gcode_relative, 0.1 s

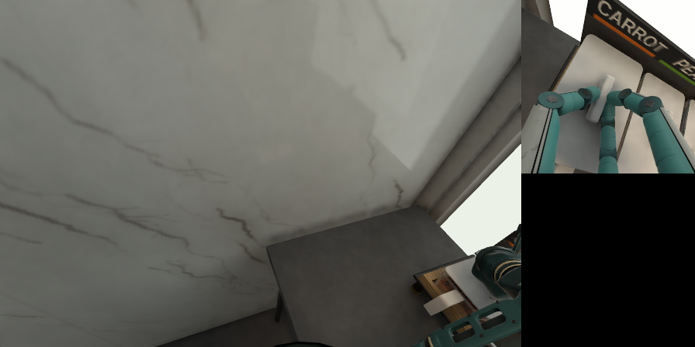R 541 -332 1056, 46 -48 -75, -70 -71 2, 6, tips 0 -20 152, 6 3 150, -6 4 150. Base. Camera 101 39 1593, 62 35 -71, 49 -87 0

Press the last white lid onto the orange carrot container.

G91 G1 X-0.6 Y0.5 Z-2.9 A0.0 B0.0 C0.0 S23.0
